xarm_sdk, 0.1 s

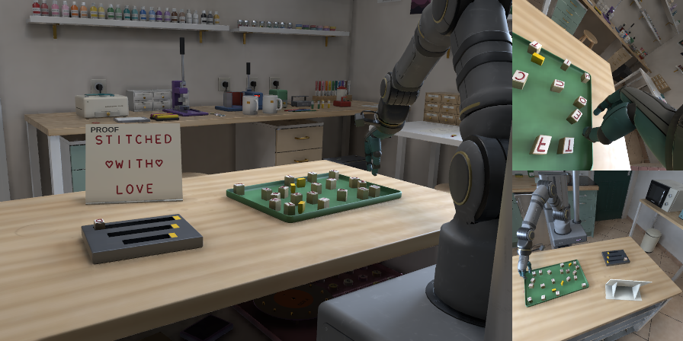R 523 -271 59, 0 1 -100, 86 -50 0, 16, tips 13 19 104, 13 59 105, 6 36 62. Base. Camera -261 568 307, 81 -54 -22, -55 -83 1
arm.set_servo_cartesian([523.3, -270.5, 58.9, -179.8, -0.3, 59.7])
arm.set_gripper_position(164)
arm.move_thumb(12.9, 19.5, 104.2)
arm.move_index(12.8, 59.1, 104.8)
arm.move_middle(5.6, 36.2, 62.0)
base.move(0.0, 0.0, 0.0)

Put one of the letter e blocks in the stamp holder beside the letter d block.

arm.set_servo_cartesian([525.0, -268.6, 57.5, -179.8, -0.3, 59.7])
arm.set_gripper_position(170)
arm.move_thumb(13.1, 19.0, 104.2)
arm.move_index(12.7, 58.6, 104.8)
arm.move_middle(5.6, 36.2, 62.2)
